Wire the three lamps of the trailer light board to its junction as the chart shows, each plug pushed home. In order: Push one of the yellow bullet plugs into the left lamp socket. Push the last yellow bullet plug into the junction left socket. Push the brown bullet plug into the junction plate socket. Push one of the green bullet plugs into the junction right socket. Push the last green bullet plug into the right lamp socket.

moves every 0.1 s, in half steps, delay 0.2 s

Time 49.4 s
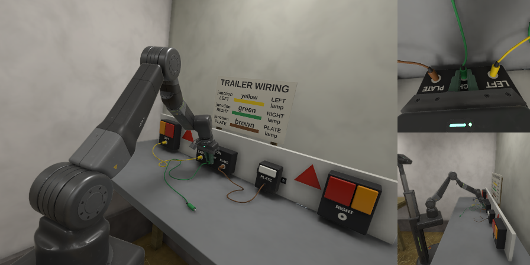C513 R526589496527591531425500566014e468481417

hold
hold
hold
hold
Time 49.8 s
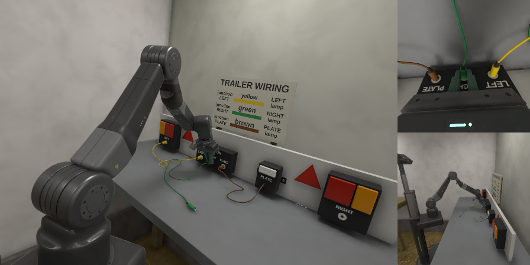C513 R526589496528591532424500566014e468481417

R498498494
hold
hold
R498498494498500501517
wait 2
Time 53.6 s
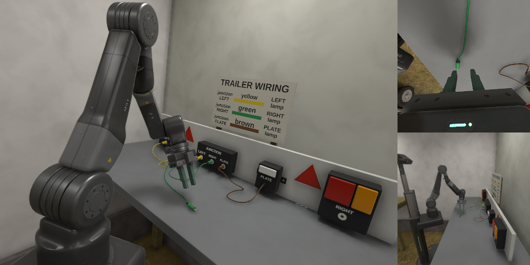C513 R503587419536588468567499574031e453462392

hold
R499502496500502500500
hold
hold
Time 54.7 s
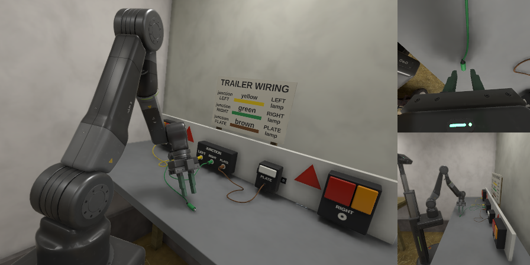C513 R504592415532588463576500565031e456464396

R508526488500502500500
R511530485
R511530485
R508528485
R508524488500502500500
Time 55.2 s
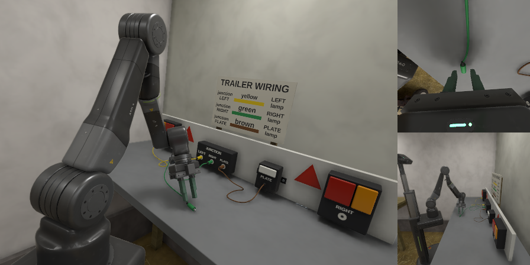C513 R505596413531588463577500564031e459466399

R503514492
hold
hold
hold
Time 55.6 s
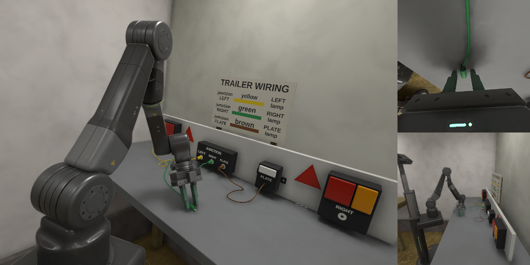C513 R507601411531588463577500564031e462468402

R499498498500500500469
hold
hold
R500500500
hold
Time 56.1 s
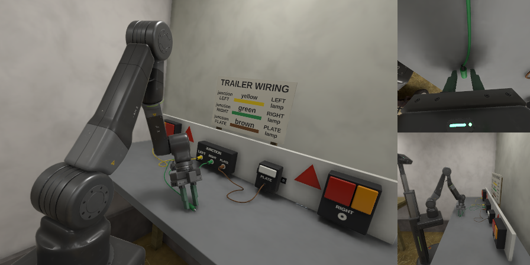C513 R507601411531588463577500564025e462468402

hold
R495484497500498500500
R489458494500494500500
R498438486500488500500
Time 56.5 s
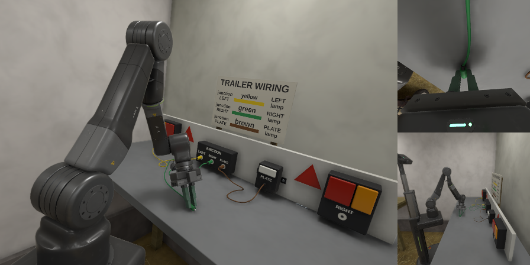C513 R507601411531587463577500564014e462468402

R523434480500478500500
R551442477500472500500
R573454474499466498500
R587464472499464498500
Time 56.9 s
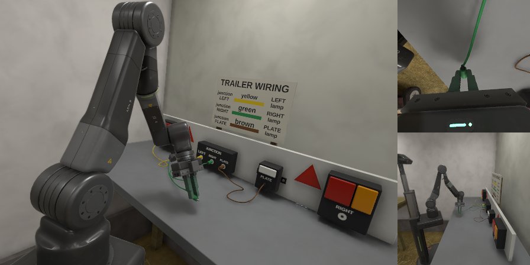C513 R509589408535588467568500573014e458462390

R594472474502464499500
R597478474502462499500
R600480475499462498500
R600484475499462498500
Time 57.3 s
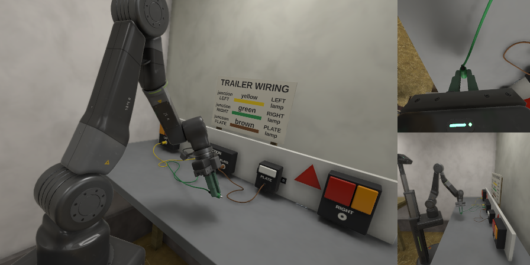C513 R529581402542588478547500588014e461458379

R599486477500462497500
R599490480502464499500
R601492482500464500500
R601496482499462498500
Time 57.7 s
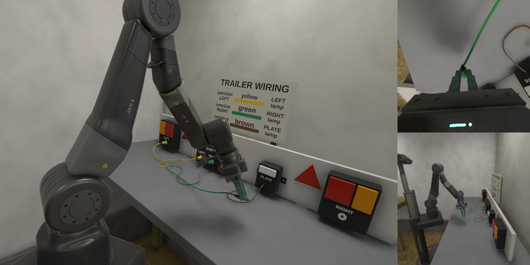C513 R550578397547588490520500598014e469459374

R599498483500462497500
R598502484500464497500
R599504486499464498500
R599506486500462500500
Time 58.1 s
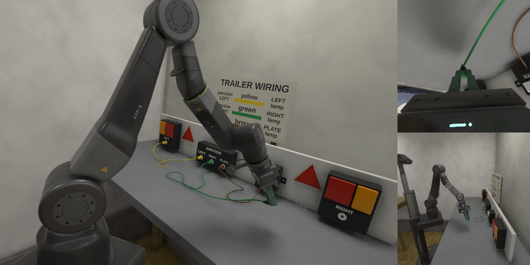C513 R572578393548587504492500600014e480462372

R597508487500462500500
R596512489499462498500
R596514491499462498500
R594514493500462500500
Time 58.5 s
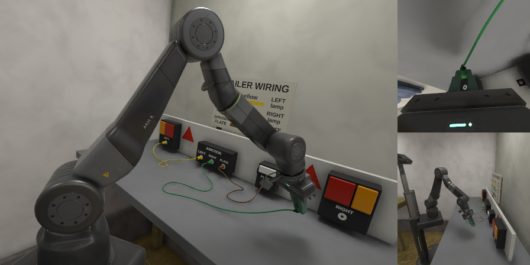C513 R595580390545587517466500594014e494469371

R590514497500464500500
R584516502499466498500
R577516510499466498500
R565520518502470499500
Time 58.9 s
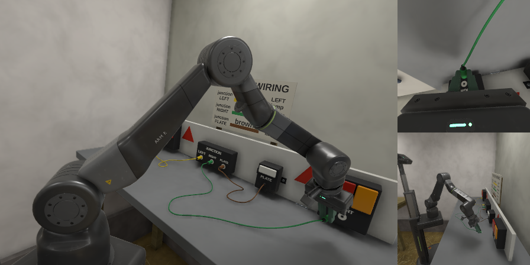C513 R615584390539588528441500581014e511481368

R552522526502474499500
R532516525499482498500
R512506514
hold
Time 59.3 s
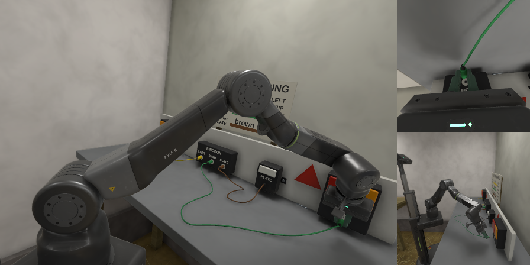C513 R629589394532588536425500566014e525495368

hold
hold
hold
hold
hold
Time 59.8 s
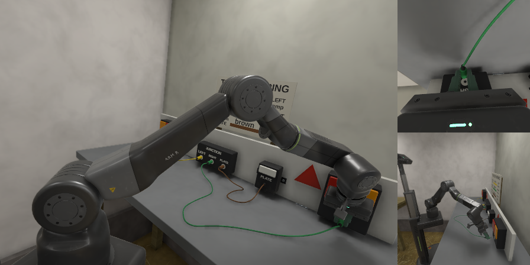C513 R630589395532588536424501565014e526498369

R497496500
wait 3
R504498507502500499500
R510498515
R512500516
R510500515
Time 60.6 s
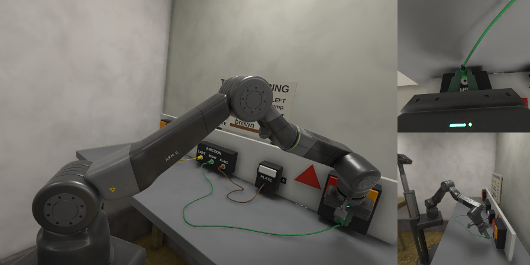C513 R631589396532587537424500566014e526498370

R510496515
R509496513
R510498515
R512498516
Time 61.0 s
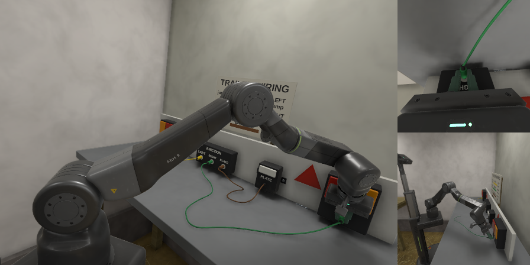C513 R634589400532587536424500566014e528501371

R514496519
R516496518
R513496515
hold
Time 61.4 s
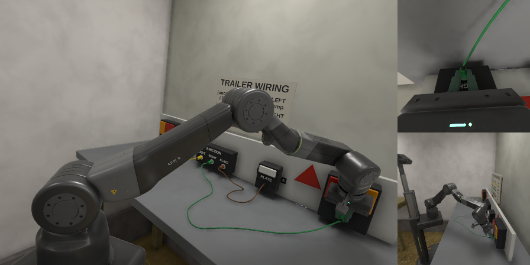C513 R635589402531588536424500565015e530504373

hold
R505496506
R498496501
R497496500
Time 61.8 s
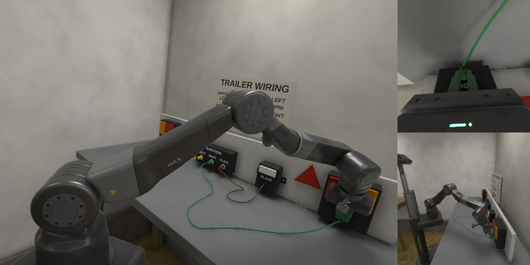C513 R635589402530588536424500565014e530506373

R496496498
hold
hold
R496496498503500500530
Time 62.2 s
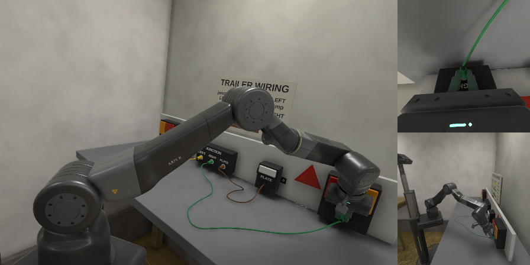C513 R635589402532588536424501566014e529504373

hold
R496496498500500500500
hold
hold
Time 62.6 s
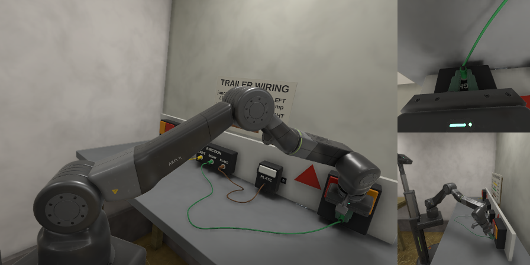C513 R635589402532587537425500566015e529504373

hold
R493488492
R483470480
R472452471
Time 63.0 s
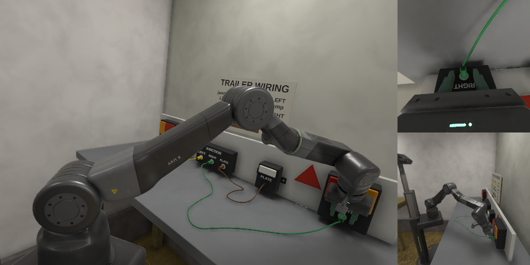C513 R635589401532588537425500566044e529503373

R468444466
R464438462
R459430456
R459430456
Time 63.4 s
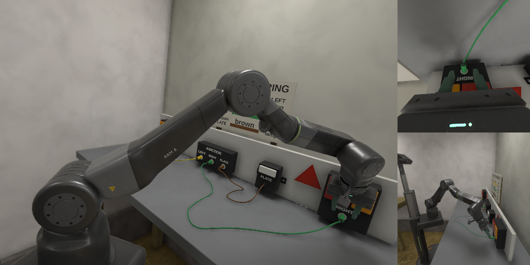C513 R630579395532587537425500566044e524495369

R464438462
R476458473
R490480488
hold
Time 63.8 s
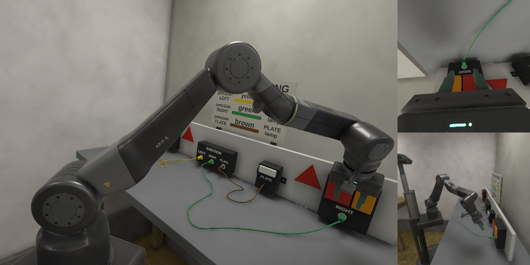C513 R622565387532587537425500566044e515484364

R498500501
hold
hold
hold
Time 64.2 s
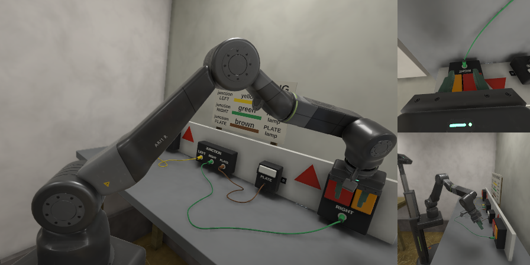C513 R622564386532587537425500566044e514482363

hold
hold
hold
hold
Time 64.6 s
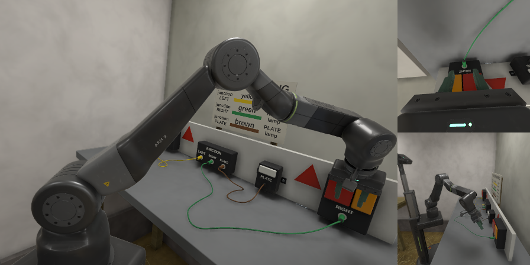C513 R622564386532587537425500566044e514482363

hold
hold
hold
hold
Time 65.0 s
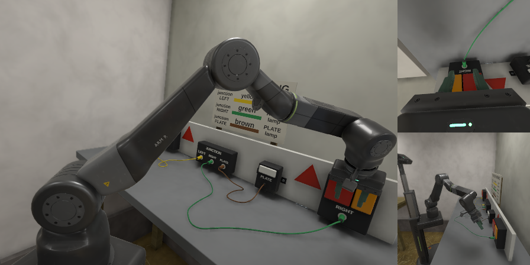C513 R622564386532587537425500566044e514482363

done
